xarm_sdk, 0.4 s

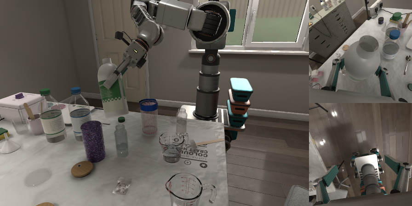R 418 26 361, 0 0 -100, 0 -100 0, 144. L 369 780 271, 44 63 -64, 48 -77 -42, 79. Camera 12 1348 473, 28 -88 -39, -95 -30 -2
right.set_servo_cartesian([418.3, 25.9, 361.1, 179.9, 0.1, 0.0])
right.set_gripper_position(849)
left.set_servo_cartesian([369.3, 779.7, 271.0, -147.2, -39.9, 9.7])
left.set_gripper_position(467)

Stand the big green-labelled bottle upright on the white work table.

right.set_servo_cartesian([418.1, 25.6, 361.3, 180.0, 0.0, 0.0])
right.set_gripper_position(850)
left.set_servo_cartesian([424.8, 738.5, 201.3, -166.2, -50.2, 38.1])
left.set_gripper_position(410)
